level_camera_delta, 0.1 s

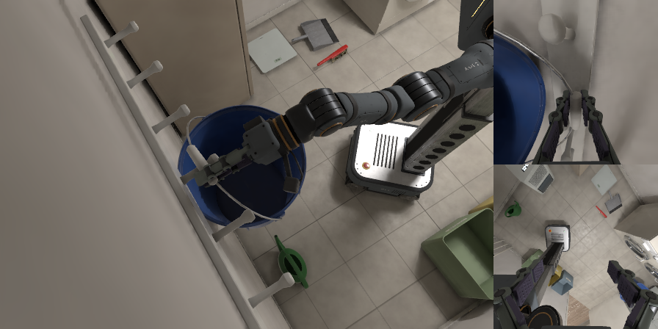R 476 727 1089, 0 100 0, 24 0 97, 106. L -121 590 181, -88 27 -39, -22 -96 -17, 18. Camera 2213, -8 94 32, 100 9 0

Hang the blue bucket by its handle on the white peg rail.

R500500500500500500500 L500499500500500500482
